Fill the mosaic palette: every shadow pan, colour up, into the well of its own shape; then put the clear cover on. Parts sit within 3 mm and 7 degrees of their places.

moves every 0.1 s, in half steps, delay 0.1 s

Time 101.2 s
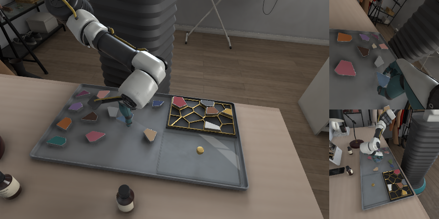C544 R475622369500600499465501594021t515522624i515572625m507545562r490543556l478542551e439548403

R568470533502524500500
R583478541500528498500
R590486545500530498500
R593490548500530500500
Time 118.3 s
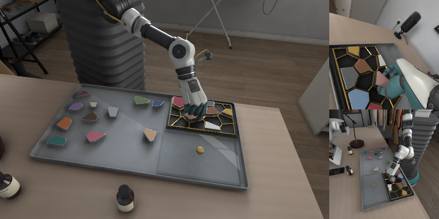C544 R533626378500600500544500410019t515523624i515570625m506545563r490543556l478542551e461560448

R500498502t501508498i501492498
Rt500503500i500497500
Rt500499500i500501500
Rt500497500i500503500
Rt500496500i500504500
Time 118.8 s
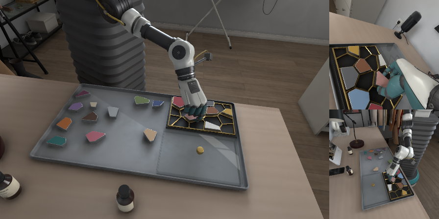C544 R533626378500600500544500410021t515522624i515571626m506545563r490543556l478542551e461560447

hold
Rt500499500i500502500m500499504r500499502l500499501
Rm500499506r500500504l501498505
Rm500500506r500499504l500499503
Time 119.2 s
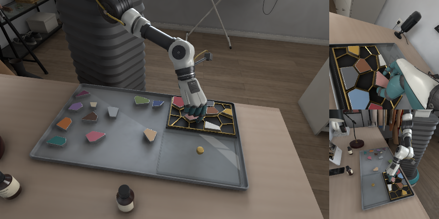C544 R533626378500600500544500410025t514519624i515575626m506545565r490542557l478541552e461560447

Rm500500506r500498506l501498504
Rm500499505l501498503
Rm500499504r499500503
Rr500500502l500500502
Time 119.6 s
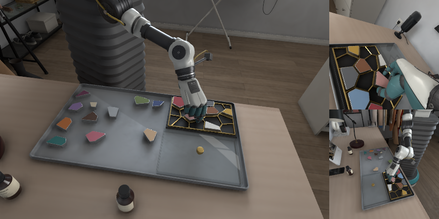C544 R533626378500600500544500410025t514519624i515575626m506544572r490540563l479538557e461560447

Rr500500502
R500494502m500500501
R500488502l500501501
R500480504
R500476504l500500501
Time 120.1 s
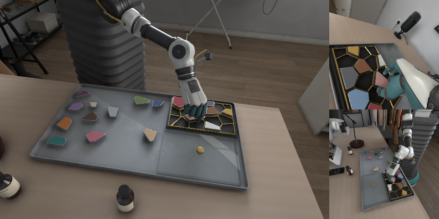C544 R533625378500600500544500410025t514519624i515575626m506543574r490541566l479539559e461560448

R492472504t501503500i500496500
R476470503500498500500t501507499i500492499m500500498r500500499l500500499
R454470504500496502500t501502500i500497500m499500500r500499500l501500500
R434474503500494502500t500506499i500494499m500500499r500500499l501500499
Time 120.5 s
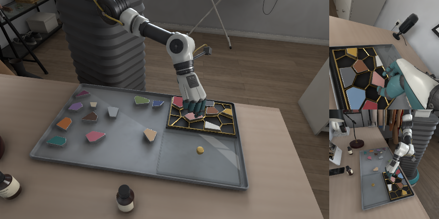C544 R531621378500600500544500410018t515523624i515570625m506543573r490541565l478539559e459562449

R418480504500492500500t500499500i500501500m500500501r500500501l500500501
R406486507500490500500
R399490511500490500500t500498501
R395492513500490500500
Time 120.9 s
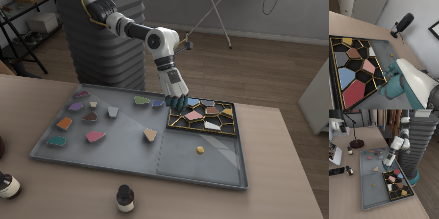C544 R514617379500600500549500413018t515523624i515570625m506543574r490540566l478539560e446569454

R397496517500492500500
R399496519500492502500
R397498523500490502500
R397496523500490502500
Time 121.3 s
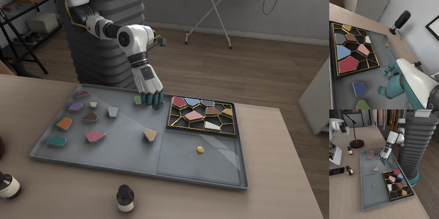C544 R494617381500600500554500416018t515523625i515570625m506543574r490540566l478539560e427576458

R399498527500490500500
R398496529500490500500
R398498533500490500500
R398498535500492500500
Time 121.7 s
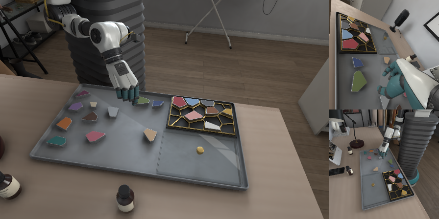C544 R474617387500600500560500420018t515523625i515570625m506543574r490540566l478539560e404576460

R398498537502492500500
R396498539502490502500
R398498543500490502500
R398498545500490500500
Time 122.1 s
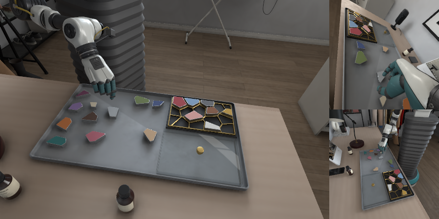C544 R453617394500600500565500424018t515523625i515570625m506543574r490540566l478539560e377568460

R406502546500492500500
R414508544500492500500
R430518539500494500500
R444526531502494500500
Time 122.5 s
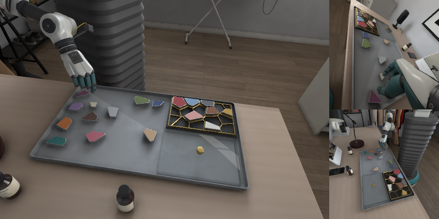C544 R435618402500600500569500427018t515523625i515570625m506543574r490540566l478539560e352550458

R463528522502496502500
R477526515
R488518509
R496508504
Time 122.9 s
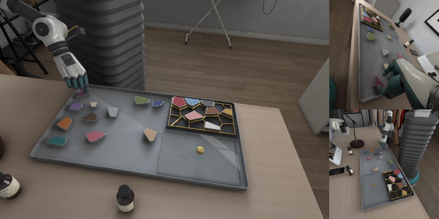C544 R427623406500600500570500429018t515523625i515570625m506543574r490540566l478539560e347543459

hold
hold
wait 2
R506498500
hold
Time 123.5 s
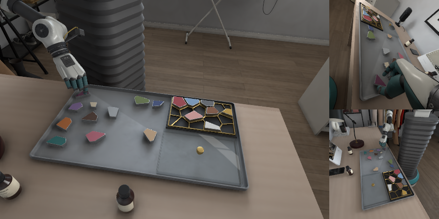C544 R427624407499600500570501429018t515523625i515570625m506543574r490540566l478539560e347543460

R506498498
hold
hold
hold
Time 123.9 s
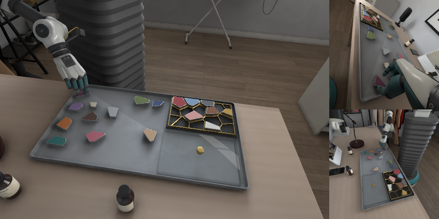C544 R427624406499600500570501429018t515523625i515570625m506543574r490540566l478539560e347543460

R502510502
R500522502498498498500
R500526502
R502518502
R504510502
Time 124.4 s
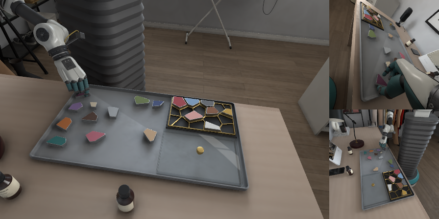C544 R427628406500600500571499430018t515523625i515570625m506543574r490540566l478539560e349546463

R502504500
hold
hold
hold
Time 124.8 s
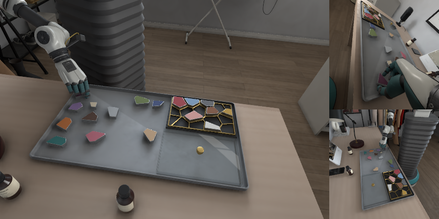C544 R427629406501600500571499430018t515523625i515570625m506543574r490540566l478539560e349547464

Rt500506500i500496500
hold
Rt500506500i500496500
Rt500505500i500496500
Rt500505500i500496500
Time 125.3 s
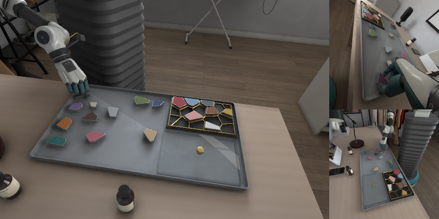C544 R427629407501600500571499430011t515529625i516567625m506543574r490540566l478539560e349547464

Rt500502499i500498499
Rt500506498i500494498m500500498r500500498l501500498
Rm500500497r500500497
Rt501507498i501494499m500500497l501500497
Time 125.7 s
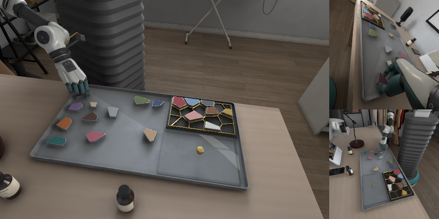C544 R427629407501600500571499430009t515530624i515565625m506543573r490540565l479539559e349547464

Ri501493499m500500497r500500497l501500497
Rm500500497r500500497
Rt500507498m500500497r500500497l500500498
Ri501493498m500500497r500500497l500500498
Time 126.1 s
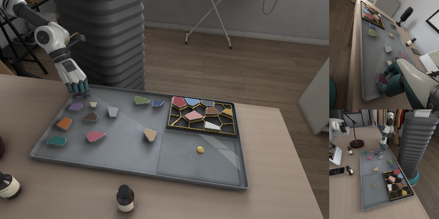C544 R427629406501600500571499430009t515531624i515565625m506544569r490540561l479539556e349547464

Rm500500497l500500498
R502494500i501492498m500500497r500501498l500501498
R502486500t501508498m500500497r499501498l500501498
R504476500m500501498
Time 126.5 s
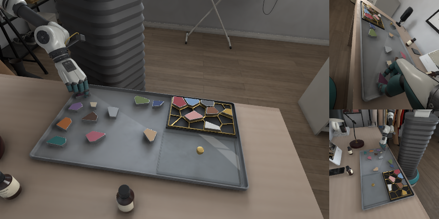C544 R427629406501600500571499430009t515531624i515565625m507544565r491541559l479540553e349547464

R506468500m500501498r500501498l500501499
R518462497i501491498l500501499
R537460490500496500500t500509498r500501499
R561462479500494500500t501509498r499501499l500501499
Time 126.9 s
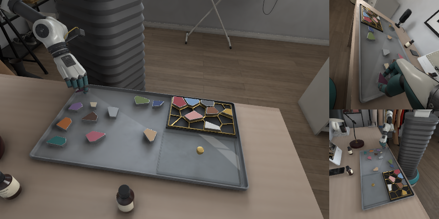C544 R429623406501600500571499430009t515531624i515565625m507545563r490542557l478541552e347543460

R579470472500490502500
R594478466500488502500t501510497i502491497r500501499
R604484465502488500500i502490497
R606492463502488500500
